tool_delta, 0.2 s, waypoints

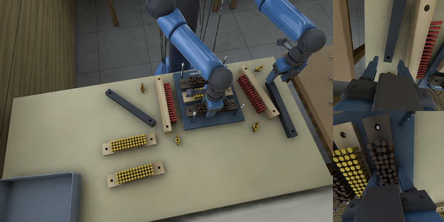R 164 754 328, 0 100 -1, 16 -1 -99, 54. L 460 722 448, 0 100 0, -99 0 -16, 56. Base. Camera 789, -1 92 39, 100 1 0

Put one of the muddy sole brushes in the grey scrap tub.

R500500500500500500484 B500500500
